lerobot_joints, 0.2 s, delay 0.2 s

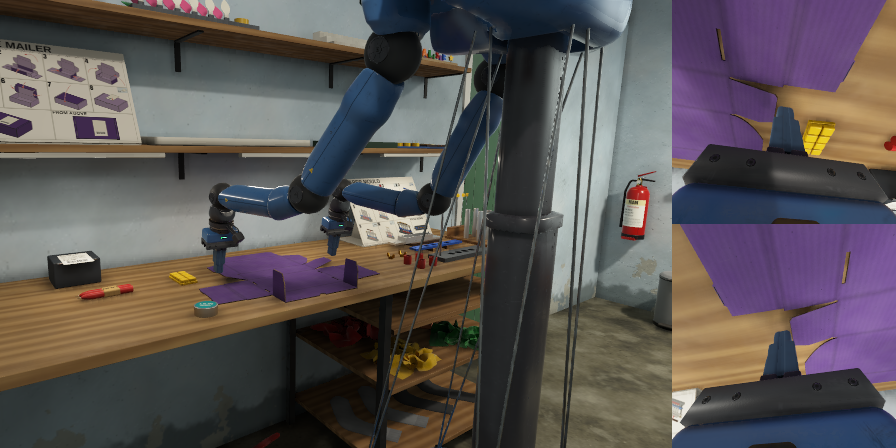R joints -12 19 78 -4 -85 21, 592 -129 50, 22 -3 -97, 17 99 0, 0. L joints 7 30 60 4 -78 -17, 658 274 49, 22 -4 -97, 17 99 0, 0. Torso joints 732. Base. Camera -533 974 424, 70 -69 -17, -70 -71 2
{"right_j1.pos": -11.5, "right_j2.pos": 18.7, "right_j3.pos": 78.4, "right_j4.pos": -4.4, "right_j5.pos": -84.8, "right_j6.pos": 21.0, "right_grip.pos": 0, "left_j1.pos": 7.2, "left_j2.pos": 30.4, "left_j3.pos": 59.9, "left_j4.pos": 3.9, "left_j5.pos": -78.0, "left_j6.pos": -17.2, "left_grip.pos": 0, "t1.pos": 732.1, "forward.pos": 0.0, "left.pos": 0.0, "turn_left.pos": 0.0}

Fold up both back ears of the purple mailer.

{"right_j1.pos": -8.7, "right_j2.pos": 17.9, "right_j3.pos": 73.9, "right_j4.pos": 2.4, "right_j5.pos": -77.4, "right_j6.pos": 18.8, "right_grip.pos": 0, "left_j1.pos": 10.5, "left_j2.pos": 33.9, "left_j3.pos": 48.5, "left_j4.pos": 14.1, "left_j5.pos": -73.1, "left_j6.pos": -22.0, "left_grip.pos": 0, "t1.pos": 732.3, "forward.pos": 0.0, "left.pos": 0.1, "turn_left.pos": 0.0}
